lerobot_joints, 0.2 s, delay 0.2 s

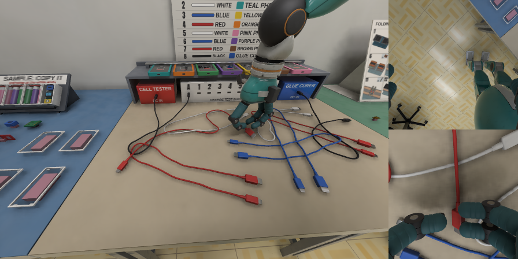R joints 58 98 -86 132 72 -55 166, 265 -379 20, 0 0 -100, -39 -92 0, 11, tips 0 -15 128, 12 13 129, -12 13 129. L joints -2 145 30 86 -36 101 -69, 346 330 490, 0 0 -100, 0 -100 0, 126, tips 0 75 145, 12 -74 147, -12 -74 147. Torso joints 485. Base. Head -46 39. Camera 168 -61 252, 54 -56 -63, -72 -70 0
{"right_j1.pos": 58.2, "right_j2.pos": 98.3, "right_j3.pos": -85.9, "right_j4.pos": 131.7, "right_j5.pos": 71.9, "right_j6.pos": -55.0, "right_j7.pos": 166.3, "right_grip.pos": 9, "right_thumb_x.pos": 0.0, "right_thumb_y.pos": -15.1, "right_thumb_z.pos": 128.1, "right_index_x.pos": 11.5, "right_index_y.pos": 13.0, "right_index_z.pos": 129.5, "right_middle_x.pos": -11.5, "right_middle_y.pos": 13.4, "right_middle_z.pos": 129.4, "left_j1.pos": -2.2, "left_j2.pos": 144.8, "left_j3.pos": 29.6, "left_j4.pos": 86.0, "left_j5.pos": -36.0, "left_j6.pos": 101.1, "left_j7.pos": -69.0, "left_grip.pos": 100, "left_thumb_x.pos": 0.0, "left_thumb_y.pos": 75.1, "left_thumb_z.pos": 145.4, "left_index_x.pos": 11.5, "left_index_y.pos": -74.1, "left_index_z.pos": 146.5, "left_middle_x.pos": -11.5, "left_middle_y.pos": -74.1, "left_middle_z.pos": 146.5, "t1.pos": 484.8, "forward.pos": 0.0, "left.pos": 0.0, "turn_left.pos": 0.0, "pan.pos": -45.9, "tilt.pos": 39.1}

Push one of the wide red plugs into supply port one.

{"right_j1.pos": 58.0, "right_j2.pos": 97.9, "right_j3.pos": -86.0, "right_j4.pos": 131.5, "right_j5.pos": 71.5, "right_j6.pos": -55.0, "right_j7.pos": 166.6, "right_grip.pos": 9, "right_thumb_x.pos": 0.0, "right_thumb_y.pos": -15.0, "right_thumb_z.pos": 129.9, "right_index_x.pos": 11.5, "right_index_y.pos": 13.5, "right_index_z.pos": 130.7, "right_middle_x.pos": -11.5, "right_middle_y.pos": 13.7, "right_middle_z.pos": 130.7, "left_j1.pos": -2.2, "left_j2.pos": 144.8, "left_j3.pos": 29.6, "left_j4.pos": 85.9, "left_j5.pos": -36.0, "left_j6.pos": 101.1, "left_j7.pos": -69.0, "left_grip.pos": 100, "left_thumb_x.pos": 0.0, "left_thumb_y.pos": 75.1, "left_thumb_z.pos": 145.4, "left_index_x.pos": 11.5, "left_index_y.pos": -74.1, "left_index_z.pos": 146.5, "left_middle_x.pos": -11.5, "left_middle_y.pos": -74.1, "left_middle_z.pos": 146.5, "t1.pos": 484.8, "forward.pos": 0.1, "left.pos": 0.0, "turn_left.pos": 0.0, "pan.pos": -45.7, "tilt.pos": 39.1}
